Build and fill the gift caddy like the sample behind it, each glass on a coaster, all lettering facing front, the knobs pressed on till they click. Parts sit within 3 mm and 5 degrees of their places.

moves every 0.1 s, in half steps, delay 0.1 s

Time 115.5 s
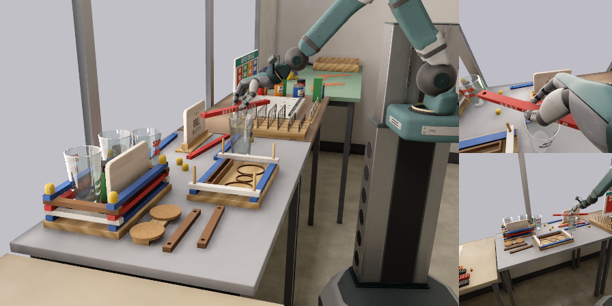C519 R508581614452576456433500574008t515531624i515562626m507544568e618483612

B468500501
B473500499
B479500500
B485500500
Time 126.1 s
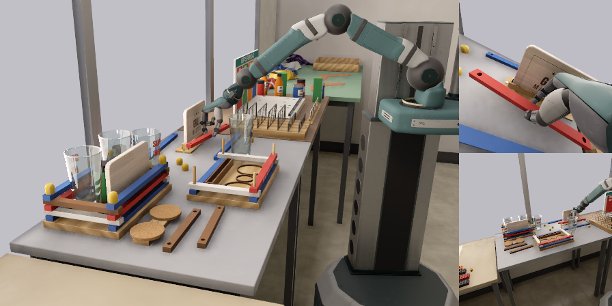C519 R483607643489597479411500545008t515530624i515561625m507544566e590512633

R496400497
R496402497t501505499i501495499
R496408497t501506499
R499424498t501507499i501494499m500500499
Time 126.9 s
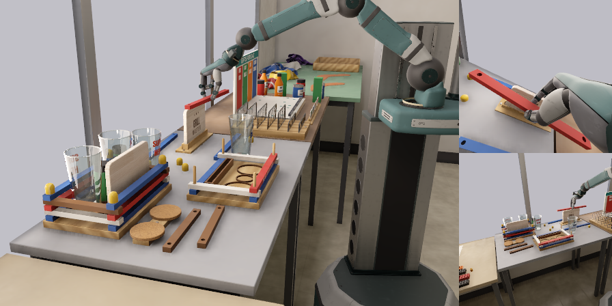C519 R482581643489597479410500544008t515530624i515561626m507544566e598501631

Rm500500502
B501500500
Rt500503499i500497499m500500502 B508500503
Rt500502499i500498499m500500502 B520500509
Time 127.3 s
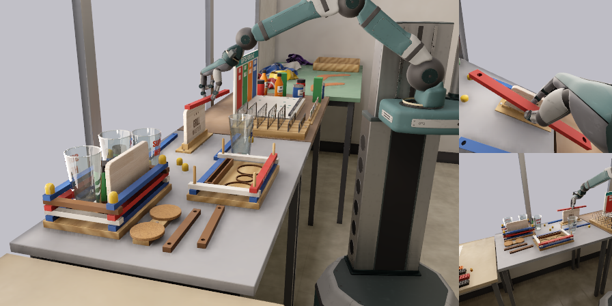C519 R482581642489597479410500544008t515530624i515561626m507544567e598501630

Rm500500503 B534500515
Rt501504499i501496499 B546501520
R501500497m500500501 B554501524
Rt501506499i501494498m500500498 B559501525
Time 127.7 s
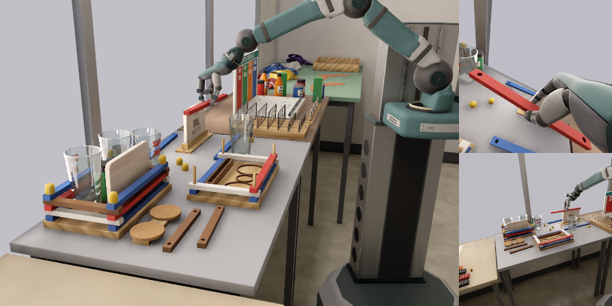C519 R482581612491597478408500539008t515530624i516562626m507544570e598501608

Rm500500497 B559501525
R500498500m500500497 B556501525
Rt501506499m500500497 B549501522
Rt501507499 B539501517
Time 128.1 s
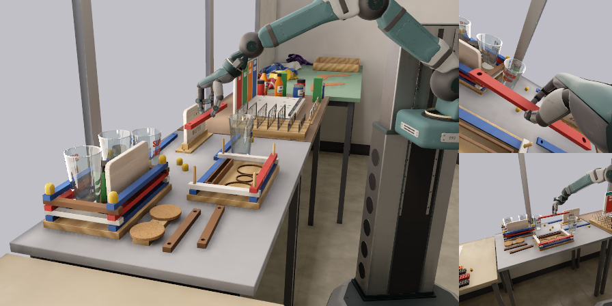C519 R485581571492597478405500531008t516530624i516561625m507544566e600501579

R500500504 B527501511
B513500504
Rt500506499
Rt500505499
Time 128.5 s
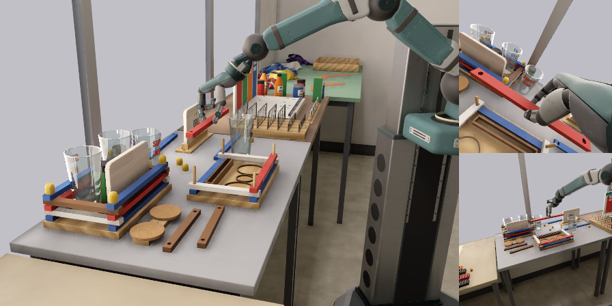C519 R486581564493597478405500530007t516530625i516561625m507544566e602501570

Rt500504499i500495499
Ri500496499m500500501
hold
Rt500504499m500500502
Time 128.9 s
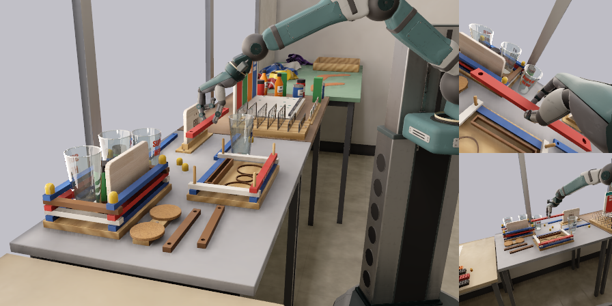C519 R486581564493597478405500530008t516530625i515562625m507544566e602501570

hold
hold
R501520497500498500500
R501540493502498499500
R501558490502496499500
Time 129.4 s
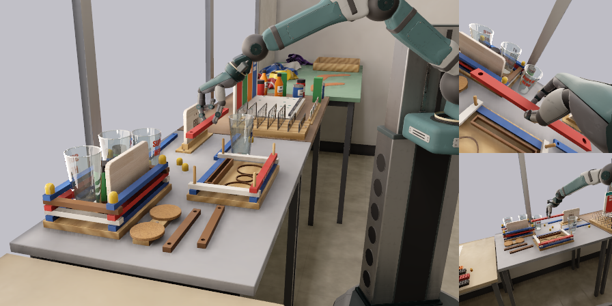C519 R486584564493597478405500530008t515530625i515562625m507544567e600502570

R501566490502496499500
R501558490502496499500
R501544493
R503524496
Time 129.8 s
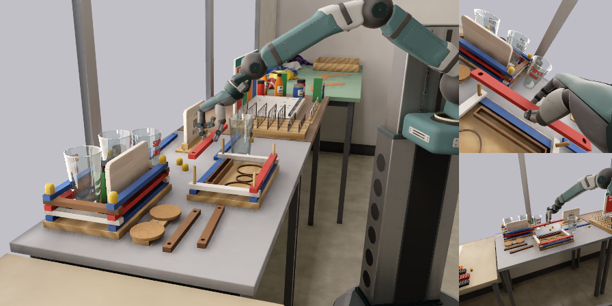C519 R486596562495598479404500527008t515530625i515562625m507544567e597507569

hold
hold
hold
R499502503501500502500
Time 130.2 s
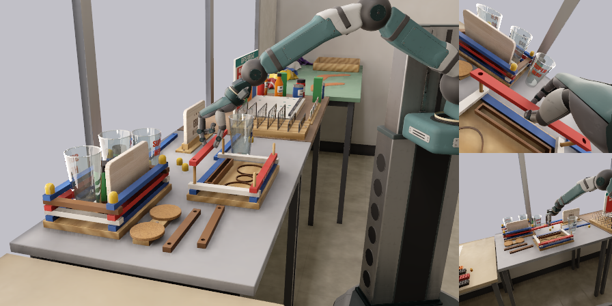C519 R486598561494598479404500527008t515530625i515562625m507544567e597507569

R499504503
R499504503
R500504500
R500508500
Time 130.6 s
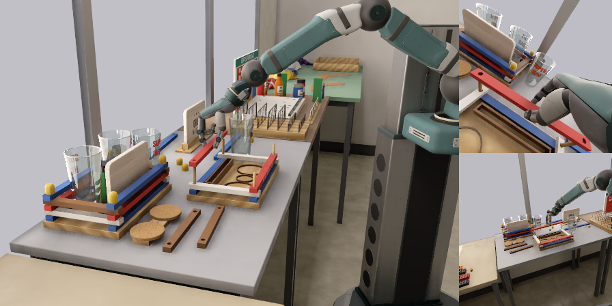C519 R486599562494598479404500527008t515530625i515562625m507544567e596508569

R500514500
R500518500
R500520500
hold
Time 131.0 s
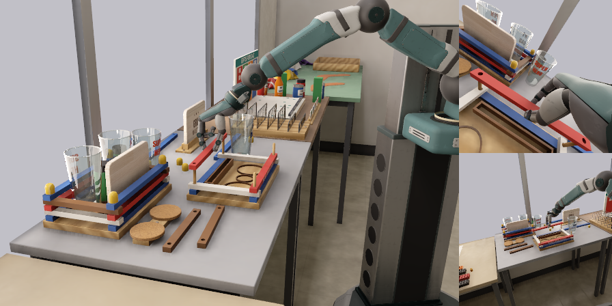C519 R486603562494598479404500527008t515530625i515562625m507544567e595509569

R500502500
hold
hold
R500522500
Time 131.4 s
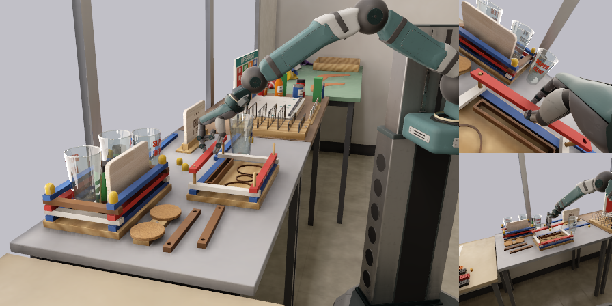C519 R486603562494598479404500527008t515530625i515562625m507544567e595510569

R500542500
R500546500
R500536500t500503499i500497500
R502522499t500501500i500499500
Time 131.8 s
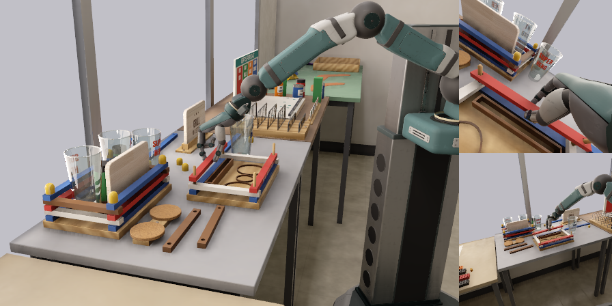C519 R486612562494598479404500527008t515530625i515562626m507544567e592514569

R500508500t500499500i500501500
Rt500496500i500503499
Rt500495500i500505500
R500500500t500494500i500507500m500500502
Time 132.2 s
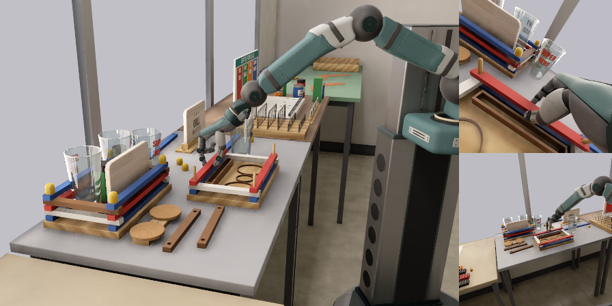C519 R486613562494598479404500527011t515528625i515564625m507544568e592515569

Rt500496500m499501503
Rt500498500m499501503
Rm500500502
Rm500500502
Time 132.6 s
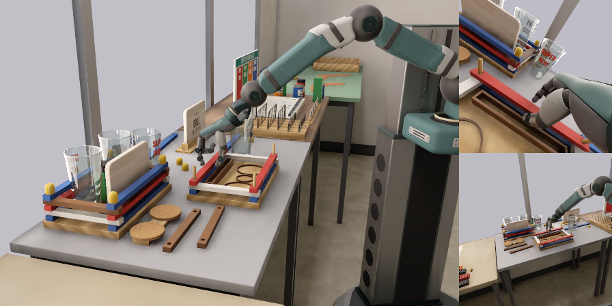C519 R486613562494598479404500527019t515523625i515570626m506545571e592515569

R500494500t500501500m500500502
R500468496m500500502
R497442486498500501500
R486436459495500503500m500500501
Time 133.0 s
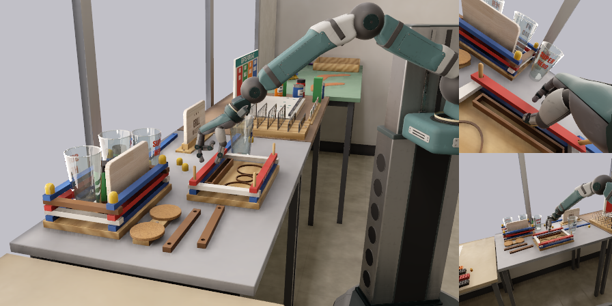C519 R486607560493597479404499527018t515524625i515570626m506544573e594511569

R475448431490500506500m500500501
R471468411488502507500
R472482401487502505500m500499501
R475492397485500506500
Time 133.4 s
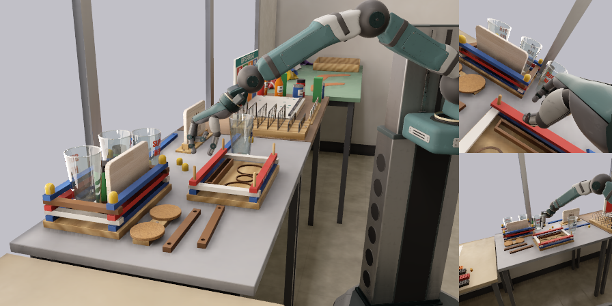C519 R479598540489594469404498527018t515524625i515570626m506544574e593513562

R478498395485500506500
R482500393484500504500
R484502394484500504500
R487506395484500504500
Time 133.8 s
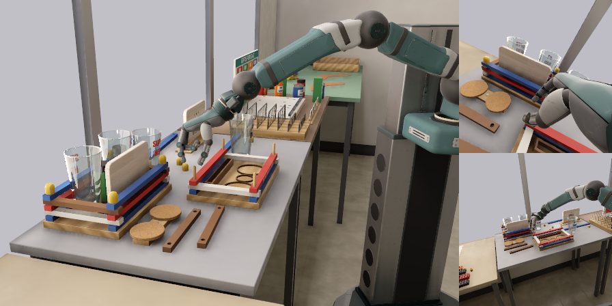C519 R475598517486590459404498528018t515524625i515570626m506543574e591520553

R491512393484500504500
R494522396484500504500
R497532401486500503500
R499550409486498503500
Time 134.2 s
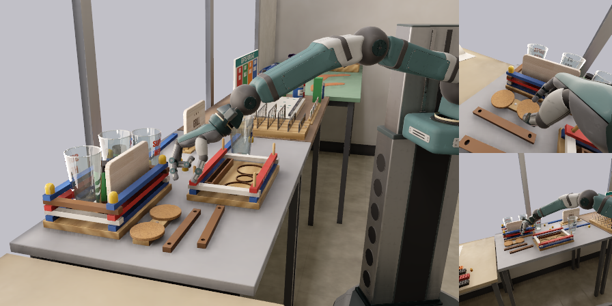C519 R473604494484585449404499528018t515524625i515570626m506543574e589531544

R501564424488500502500
R501564453
R502552478497500502500
R502528492
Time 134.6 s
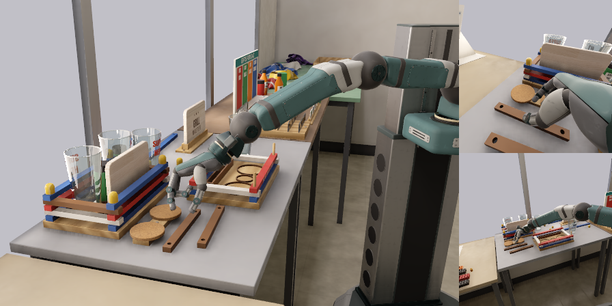C519 R473617485484582445404499527018t515524625i515570626m506543574e588544539

R501510497500500500500
hold
R501500502
hold
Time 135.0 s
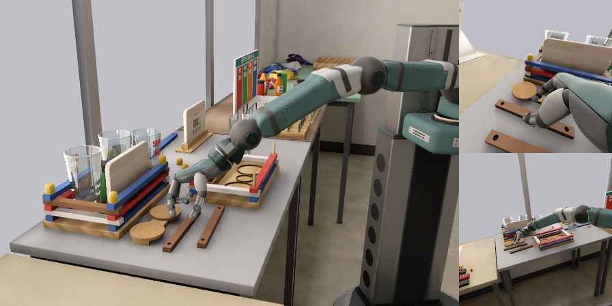C519 R473617485484582445404500527018t515524625i515570626m506543574e588545539

hold
R503518501
R503536501
R503540501
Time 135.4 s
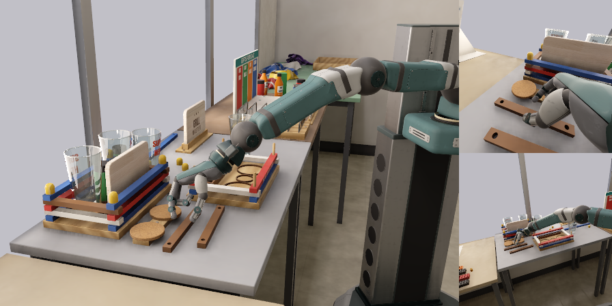C519 R474622485484582445404500527018t515524625i515570626m506543574e587548539

R500530500t500506500i500495500
R500518500
Rt500506500i500494500
Rt500502500
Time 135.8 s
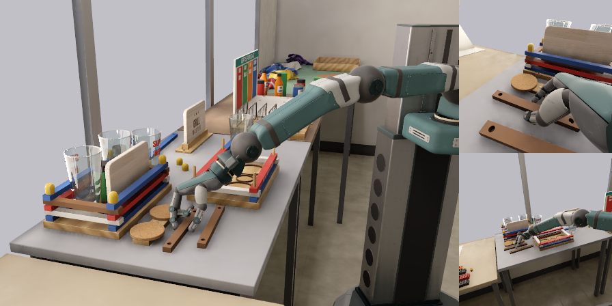C519 R474625485484582445404500527010t516530625i515565626m506543574e587551539

R500502500t500505499i500495499
Rt500510497i501490497m500500497
Rt500509498i501492498
Rt500506498i501494498m500500497
